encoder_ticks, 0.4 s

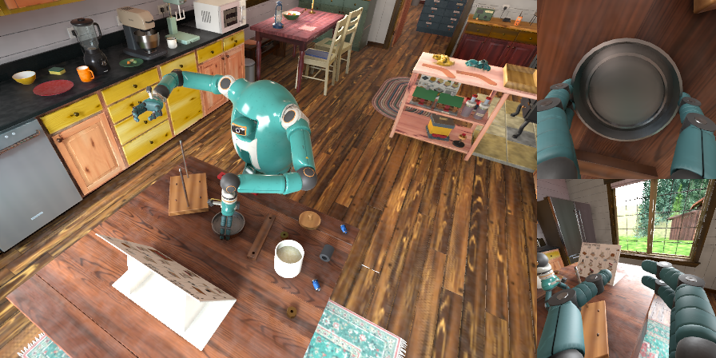R joints 54 81 -33 120 54 -13 128, 540 -163 1238, 73 68 0, 68 -73 2, 40, tips 0 -29 146, 12 28 147, -12 28 147. L joints 58 64 -40 92 -100 93 -103, 496 318 933, 6 -8 -100, -75 -66 1, 126, tips 0 76 145, 12 -72 147, -12 -72 146. Torso joints 486. Base. Camera 944 973 1898, -53 -51 -67, -71 70 3
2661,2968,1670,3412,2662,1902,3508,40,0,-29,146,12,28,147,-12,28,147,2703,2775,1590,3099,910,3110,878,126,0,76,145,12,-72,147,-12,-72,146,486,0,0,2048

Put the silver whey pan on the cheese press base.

2660,2969,1670,3412,2662,1903,3508,40,0,-29,146,12,28,147,-12,28,147,2743,2785,1597,3118,935,3152,866,117,0,32,151,12,-40,153,-12,-39,152,486,0,0,2048
